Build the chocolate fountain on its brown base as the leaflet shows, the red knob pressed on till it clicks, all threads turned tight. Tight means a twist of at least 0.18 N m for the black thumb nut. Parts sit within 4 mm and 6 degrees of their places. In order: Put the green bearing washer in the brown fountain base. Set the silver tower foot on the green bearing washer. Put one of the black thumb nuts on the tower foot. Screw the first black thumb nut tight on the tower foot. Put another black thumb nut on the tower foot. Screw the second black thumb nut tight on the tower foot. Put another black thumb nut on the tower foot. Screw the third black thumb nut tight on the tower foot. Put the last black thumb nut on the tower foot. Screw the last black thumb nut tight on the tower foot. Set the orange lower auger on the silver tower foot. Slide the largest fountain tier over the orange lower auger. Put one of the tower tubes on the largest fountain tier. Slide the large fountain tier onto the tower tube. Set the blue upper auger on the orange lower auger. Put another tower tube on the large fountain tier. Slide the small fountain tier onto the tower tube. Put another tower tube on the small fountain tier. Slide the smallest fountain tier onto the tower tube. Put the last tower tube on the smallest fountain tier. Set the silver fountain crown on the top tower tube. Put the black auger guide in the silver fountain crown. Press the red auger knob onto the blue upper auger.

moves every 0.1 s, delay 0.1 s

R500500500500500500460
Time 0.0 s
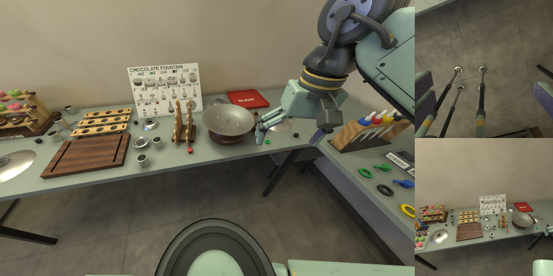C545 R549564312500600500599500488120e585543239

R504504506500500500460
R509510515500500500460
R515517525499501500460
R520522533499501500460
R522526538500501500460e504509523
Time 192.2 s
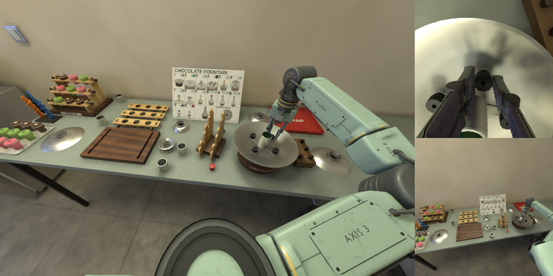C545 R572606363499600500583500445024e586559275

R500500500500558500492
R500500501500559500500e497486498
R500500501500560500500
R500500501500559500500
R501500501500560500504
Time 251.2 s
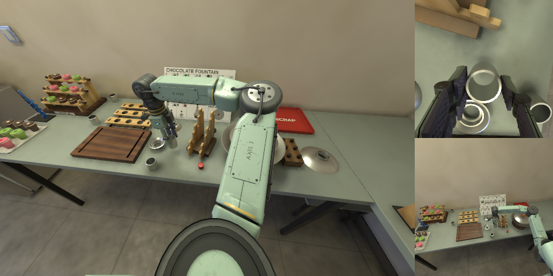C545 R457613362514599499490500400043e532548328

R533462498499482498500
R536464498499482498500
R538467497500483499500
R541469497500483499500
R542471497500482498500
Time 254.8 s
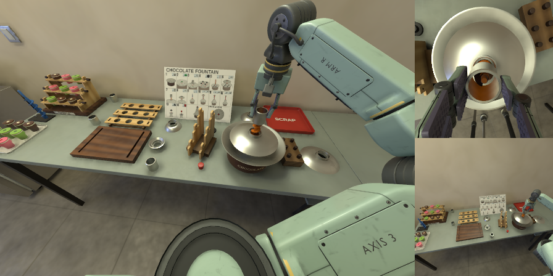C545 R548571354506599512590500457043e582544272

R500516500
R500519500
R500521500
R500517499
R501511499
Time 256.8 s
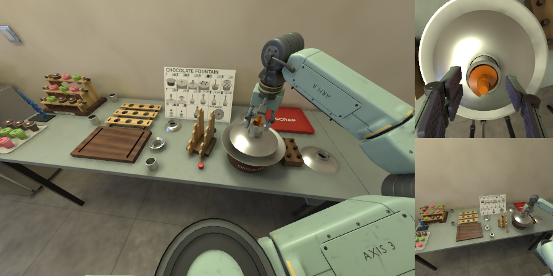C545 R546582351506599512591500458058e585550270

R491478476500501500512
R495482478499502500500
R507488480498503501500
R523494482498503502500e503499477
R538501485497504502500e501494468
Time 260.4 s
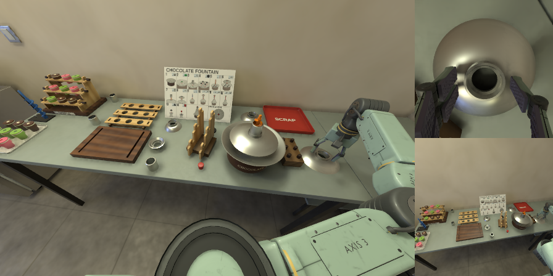C545 R635626352505600505568500427070e590571269

hold
R500500500500501500475
hold
hold
hold
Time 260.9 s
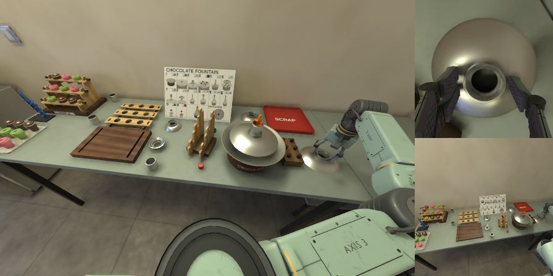C545 R635627352505600505568500426063e590571269

hold
hold
hold
hold
hold
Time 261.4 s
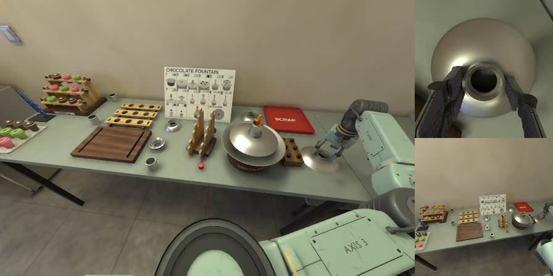C545 R635627352505600505568500426053e590571269

R500499501500500500490
hold
hold
hold
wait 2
R500489499
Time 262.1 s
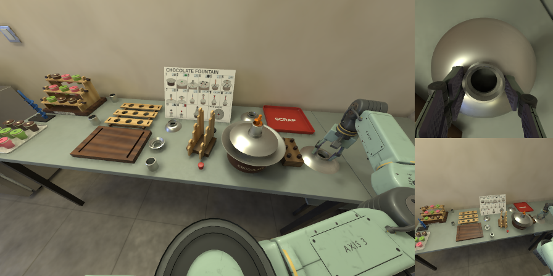C545 R635627352505600505568500426053e590571269

R500478499
R500467500
R499460501500499500500
R497452500
R495449499500499500500
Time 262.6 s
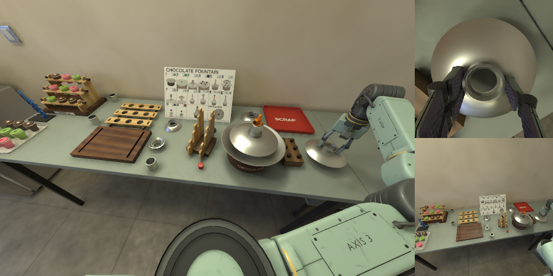C545 R635614352505600505568500427053e589565270

R491448499
R486450499500499500500
R477457498500498500500
R468465497500497500500
R460471496
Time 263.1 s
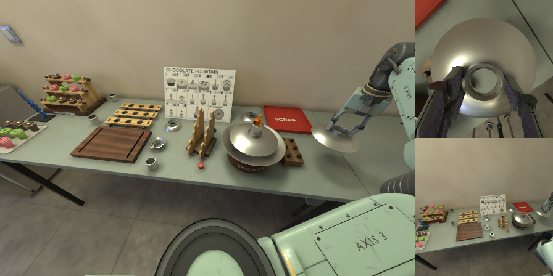C545 R626586351506600505570500429053e586551270

R456473495500498501500
R456472496500498501500
R458470497
R458469497500499500500
R458469498
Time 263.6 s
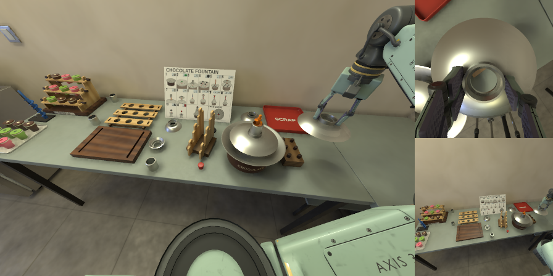C545 R605572349506600506572500431053e584543263

R456472500500499501500e494489503
R453475503500499501500e495493508
R451480505500499500500e496496511
R451486506500499500500
R449492508500498501500
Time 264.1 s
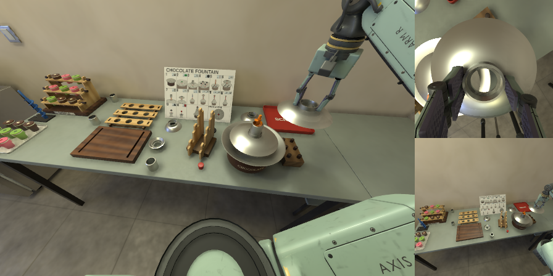C545 R581558349506600506573500432053e581537264

R449497508
R451503509500499501500
R453508509500498501500
R465514508
R478518505499499501500
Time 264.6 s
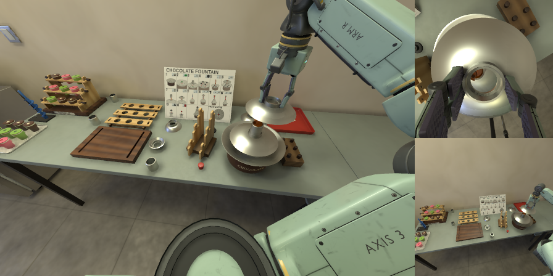C545 R552558354505600507576500435053e577534272

R490523502
R497525501
R501523500
R501519500
R500511500
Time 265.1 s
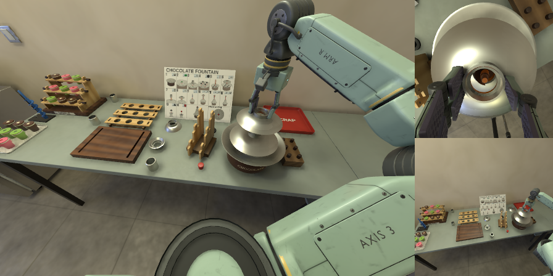C545 R548570355505600506576500435053e579539274

hold
hold
hold
R501503499
R501507498
R501509498
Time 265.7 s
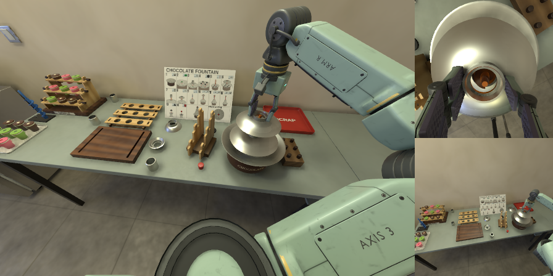C545 R548573355505600506576500435053e580541273

R500508499
R500507500e501500497
R500506500
R500506499
R500506500
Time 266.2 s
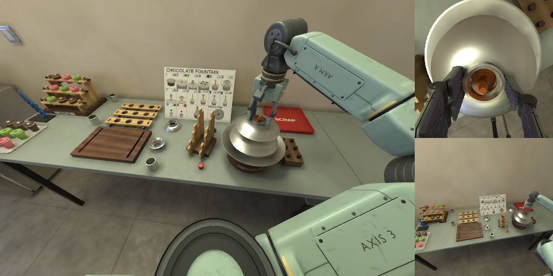C545 R548578354505600506576500435053e581542272

hold
R500500500
hold
hold
R500500500500500500515
hold
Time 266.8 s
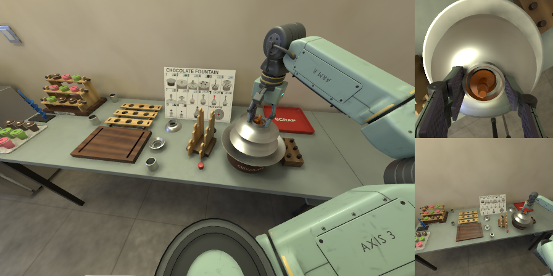C545 R548580354505600506576500435053e582543272

hold
hold
hold
hold
R499495499
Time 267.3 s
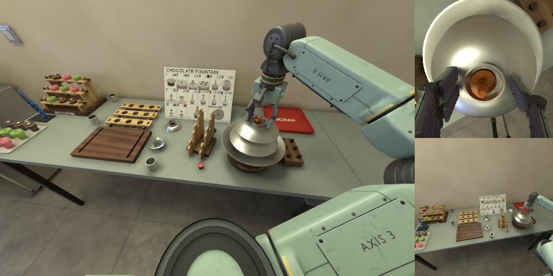C545 R548580354505600506576500435068e582543272

R497485497
R494478493
R490475489
R488480487500499499484
R488488489
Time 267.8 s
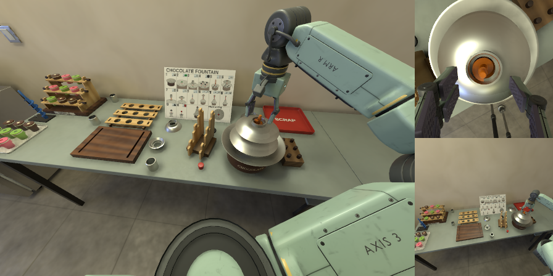C545 R545571352505600506576500435068e580539271

R484497492501499500500
R476502495502498499500
R465505496502498499500
R455508497501498499500
R450511498501497499500e490497523
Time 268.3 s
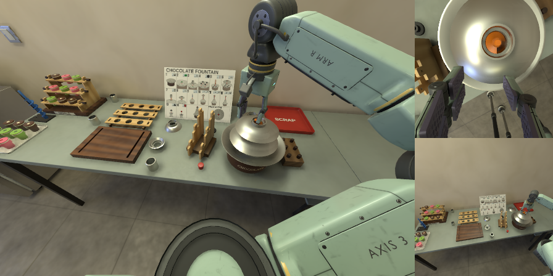C545 R536569348506599508578500437052e578536271

R450511499502497498500e490503530
R449511500502498499500
R449511500502498499500e484502534
R449512500502497499500e481505538
R449512501502497500500e478503537
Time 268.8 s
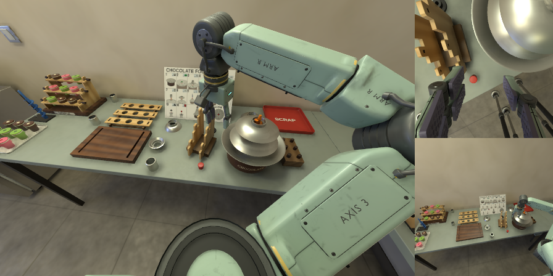C545 R509574347509599512580500440052e571535287

R449512502502497500500e474508541
R449512502502497499500e470507540
R449513505502496499500
R449512507502495499500
R449512508503493499500e461510536
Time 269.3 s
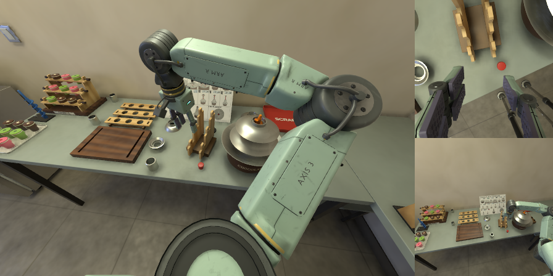C545 R478582348511598516584500446052e555536308

R449512509504491499500e460514535
R450512510505488499500
R450510510507485498500
R452508509507484498500
R453507509507485498500
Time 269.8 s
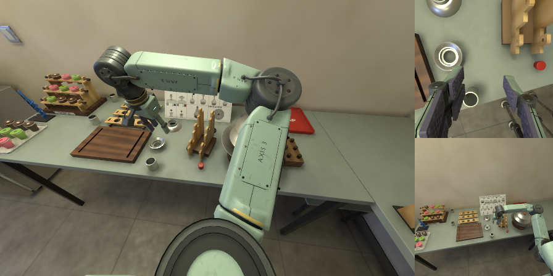C545 R450588352511596526593500463052e532539324

R460506508506488499500
R471505506504492500500
R483503504502495500500
R494501502
hold
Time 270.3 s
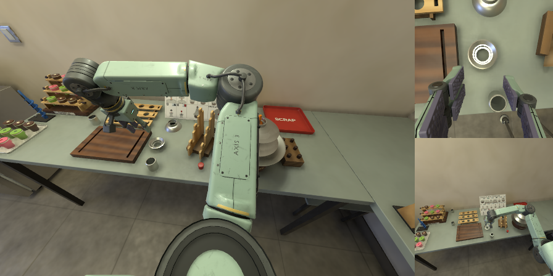C545 R431591355507593535598499481052e517539328

hold
hold
R500500500 B500501500
B501503500
B502506500
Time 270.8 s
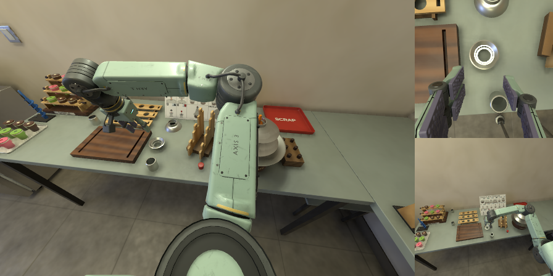C545 R431591356507593535598500481052e517540328

B503509500
R500500500 B503513500
B504516500
B505519500
B506522500
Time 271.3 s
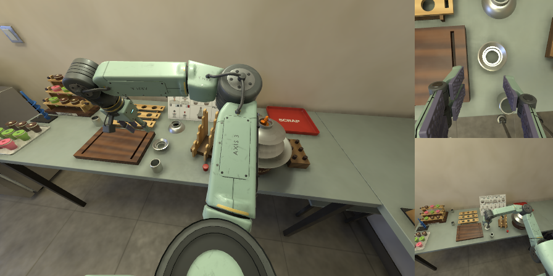C545 R431591356507593535598500481052e518540328

B507524500
B508527500
B508529500
B509532500
B509534500
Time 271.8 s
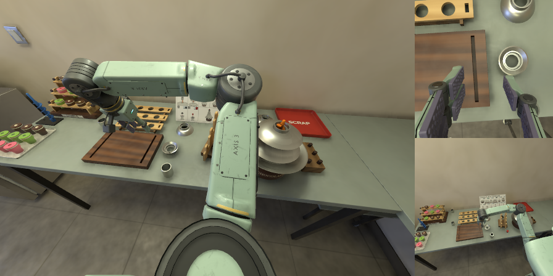C545 R431591356507593535598500481052e518539327

B510536500
B510538500
B511539501
B511540500
B512542500
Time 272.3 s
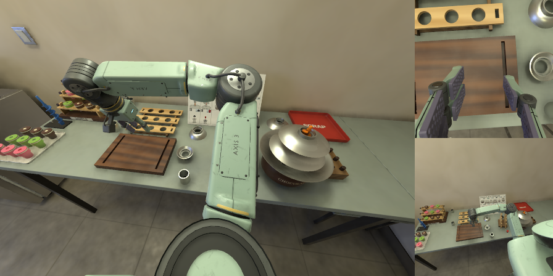C545 R431591356507593535598500481052e519540327

B512543500
B512544500
B512545500
B512544500
B513545500
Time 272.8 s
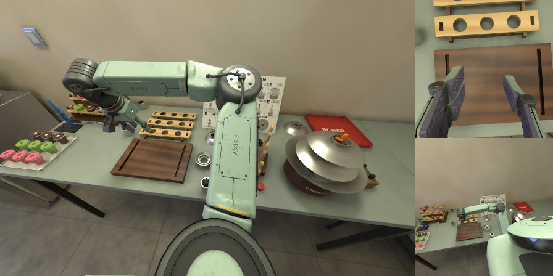C545 R431591355507593535598500481052e517539328

B513544500
B512544500
B512545500
B512543501
B512543501
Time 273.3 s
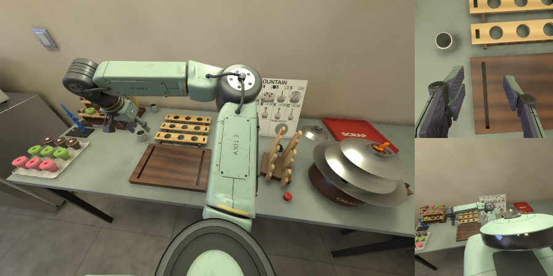C545 R431591356507593535598500481052e519539327

B511541500
B511539500
B510537500
B510536500
B509534500
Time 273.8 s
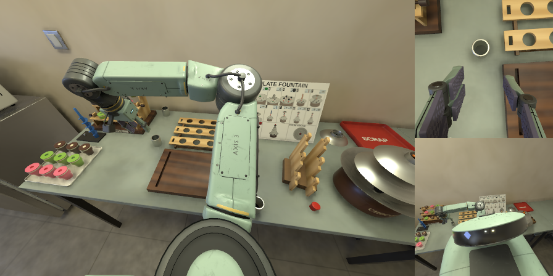C545 R431591356507593535598500481052e517539328

B509532500
B508529500
B508527500
B507524500
B506522500
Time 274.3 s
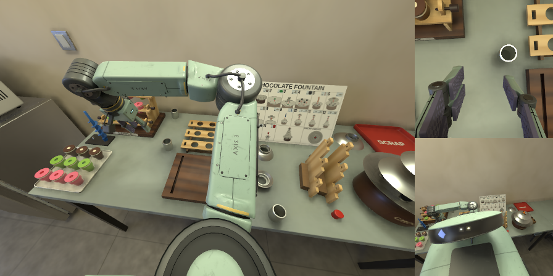C545 R431591356507593535598500481052e517539328

B505519500
B504516500
B503513500
B503509500
B502505500
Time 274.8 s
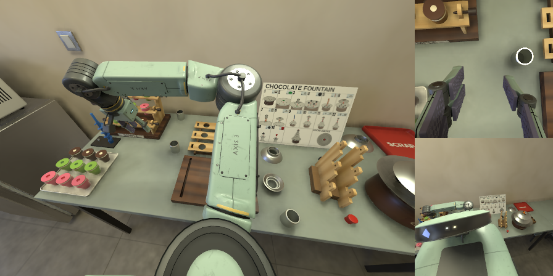C545 R431591356507593535598500481052e517539328

B501502500
hold
hold
hold
R490502501e490509506
R478504501501499500500e479517511
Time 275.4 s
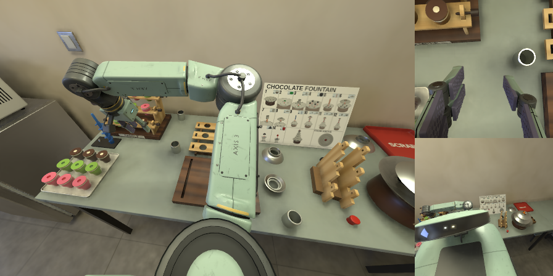C545 R431591356507593535598500481052e517539328

R466508502503498500500e468514510
R459509502504497500500
R454510502504496499500
R452510502504496499500
R452510503504496500500
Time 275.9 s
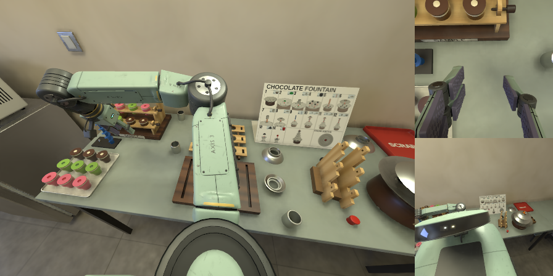C545 R410596357506591540599499486052e499545332

R452510503504496501500
R452510502504496501500
R452510502505496500500
R455510503505496500500
R460508502504497501500
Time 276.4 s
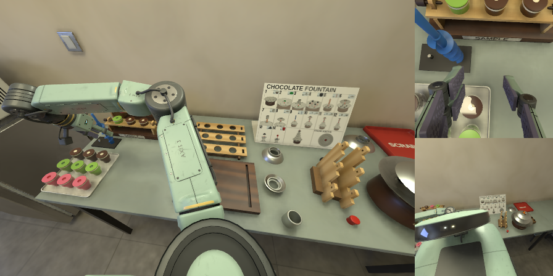C545 R384602358504588547600499493052e474549329

R470506502502498501500
R479504501501498500500
R489502501
R496500500501499501500
R500499501501500501500
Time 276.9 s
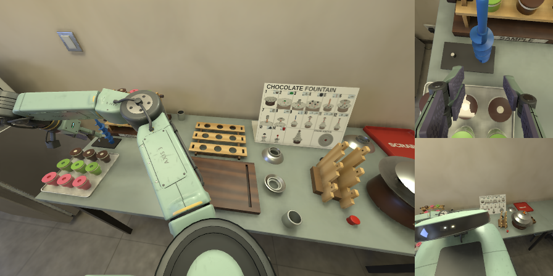C545 R372604358503587549600499496052e461553324

hold
R500500500
hold
R500502505
R499505514
R499508521
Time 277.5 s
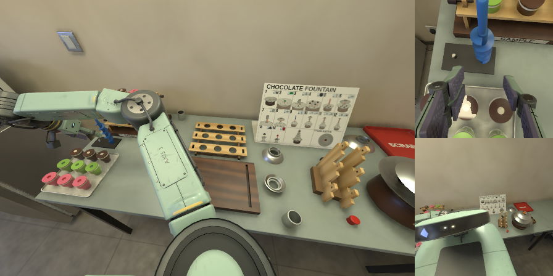C545 R372604359502587550600500496052e461553324

R500510524
R501510524
R501510523
R501508519
R501506514
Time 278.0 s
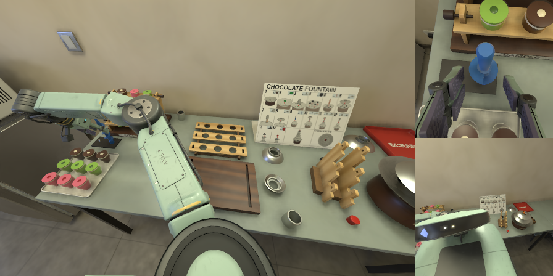C545 R372609372503587550600500495052e459557325

R501503508
R500501504
hold
hold
R500500500500500500470
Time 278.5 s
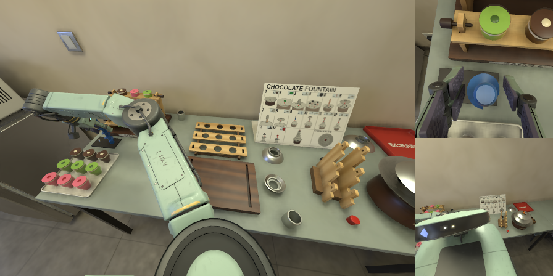C545 R372611376502587550600500495052e459559325

R500500500
hold
hold
hold
hold
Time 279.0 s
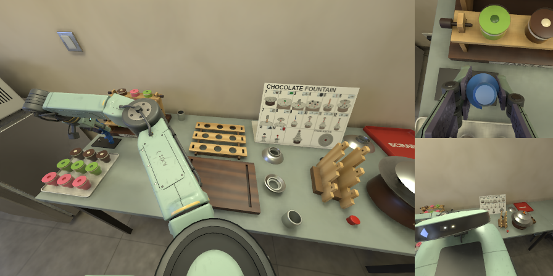C545 R372611376503587550600500495031e459559325

hold
hold
R499500500501500501490
hold
hold
